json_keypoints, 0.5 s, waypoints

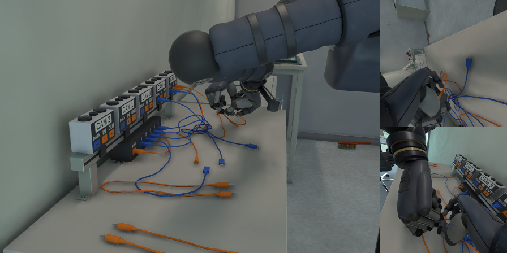R 389 -111 86, -27 22 -94, 54 84 5, 1, tips 19 35 106, 19 57 109, 6 45 66, -10 42 58, -21 41 52. L 373 -101 88, 70 -19 -68, 46 85 24, 7, tips 17 -31 105, 18 -63 107, 6 -44 73, -10 -40 65, -21 -39 59. Base. Camera 198 952 397, 26 -91 -31, -96 -28 1
{"right": {"points": [420.9, -137.6, 199.0, 383.5, -119.5, 85.9, 394.7, -101.8, 87.0], "thumb": [18.8, 34.8, 106.0], "index": [18.8, 57.0, 108.9], "middle": [6.3, 44.5, 65.6], "ring": [-10.1, 42.1, 58.2], "little": [-21.5, 41.2, 52.4]}, "left": {"points": [288.4, -78.3, 170.2, 379.2, -89.9, 91.4, 366.7, -112.9, 85.0], "thumb": [17.4, -31.2, 105.4], "index": [17.8, -62.7, 107.1], "middle": [6.3, -43.6, 73.2], "ring": [-9.8, -40.0, 65.1], "little": [-21.5, -38.9, 58.9]}, "base": [0.0, 0.0, 0.000]}

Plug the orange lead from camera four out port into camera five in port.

{"right": {"points": [420.9, -137.7, 198.9, 383.8, -119.2, 85.9, 394.5, -102.3, 87.0], "thumb": [19.4, 38.1, 104.6], "index": [18.5, 54.0, 106.5], "middle": [6.3, 44.6, 65.2], "ring": [-10.2, 42.0, 58.3], "little": [-21.1, 41.2, 52.0]}, "left": {"points": [288.9, -79.4, 171.0, 378.9, -92.6, 91.8, 368.1, -112.3, 86.2], "thumb": [17.3, -33.8, 105.7], "index": [18.5, -58.8, 106.8], "middle": [6.5, -43.4, 72.8], "ring": [-10.3, -40.3, 64.7], "little": [-21.4, -38.8, 58.9]}, "base": [-0.1, 0.0, 0.000]}
